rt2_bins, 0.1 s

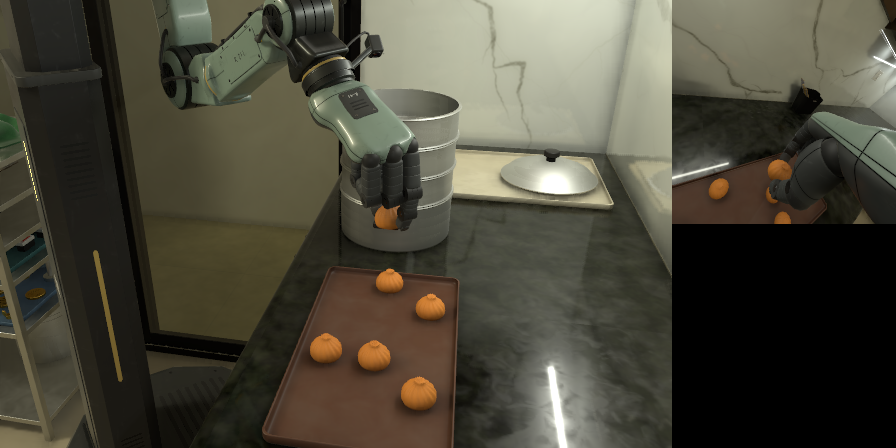R 173 -562 1011, 15 -4 -99, 0 -100 4, 16, tips 19 32 148, 20 80 150, 9 53 78, -13 50 69. Base. Camera -247 -1131 1336, 46 77 -44, 86 -52 0

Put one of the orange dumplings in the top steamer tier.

0 141 139 136 128 128 128 252 128 128 128 128 128 128 128 128 128 128 128 128 128 128 128
